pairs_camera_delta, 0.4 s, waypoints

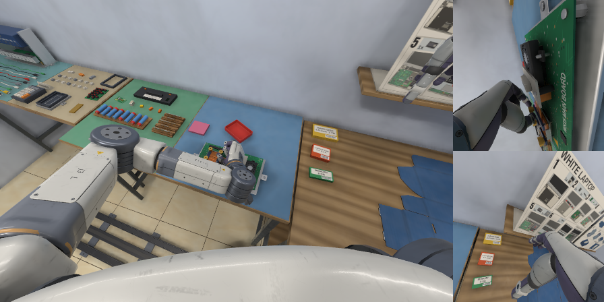R 416 -141 360, 0 59 81, 73 -55 40, 96, tips 15 -12 123, 21 106 124, 4 106 125, -13 107 122, -28 104 102. L -18 7 637, -66 -16 74, -66 61 -45, 6, tips 15 -33 123, 15 -63 125, 7 -45 62, -10 -43 56, -22 -42 51. Base. Head -5 54. Camera 574, 0 -59 -81

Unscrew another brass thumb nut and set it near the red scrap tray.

L: position x=-1 y=-13 z=-17 rotation rx=-7.9 ry=+10.4 rz=+2.5 grip=+2 thumb thumb_x=+0 thumb_y=+4 thumb_z=+1 index index_x=+0 index_y=+0 index_z=+0 middle middle_x=+0 middle_y=+1 middle_z=+3 ring ring_x=+0 ring_y=+2 ring_z=+2 little little_x=+0 little_y=+1 little_z=+2 | base forward=+0 left=+0 turn_left=+0.0
